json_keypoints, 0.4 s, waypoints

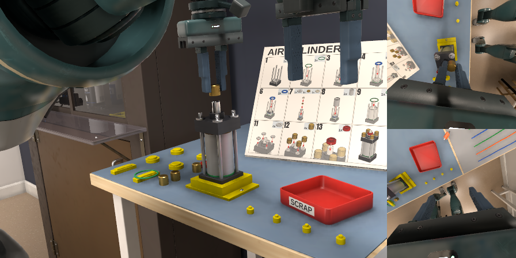R 364 -249 250, 1 -1 -100, -24 -97 0, 82. L 427 11 217, 1 0 -100, -94 33 0, 20. Base. Camera -113 -530 310, 65 73 -22, 73 -68 -8
{"right": {"points": [362.6, -248.3, 370.4, 376.0, -199.7, 250.2, 351.4, -298.6, 250.6]}, "left": {"points": [426.2, 10.3, 337.0, 407.9, 17.1, 216.9, 446.0, 3.9, 217.1]}, "base": [0.0, 0.0, 0.000]}

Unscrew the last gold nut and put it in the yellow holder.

{"right": {"points": [362.8, -248.0, 370.2, 376.1, -199.4, 249.9, 351.6, -298.4, 250.4]}, "left": {"points": [431.7, 36.8, 340.2, 425.7, 53.7, 220.3, 438.6, 21.4, 220.1]}}
